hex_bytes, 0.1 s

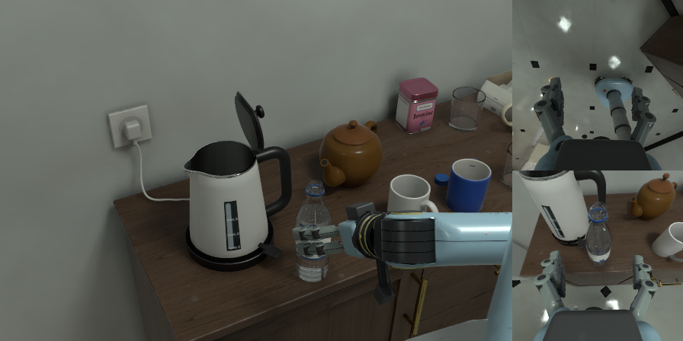R 109 687 758, -34 58 74, 91 -1 42, 104. L -440 596 227, 0 100 0, 45 0 89, 104. Camera 849, -2 59 80, 100 3 0

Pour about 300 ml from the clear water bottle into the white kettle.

7E48038077F481480C000801800800800800800000
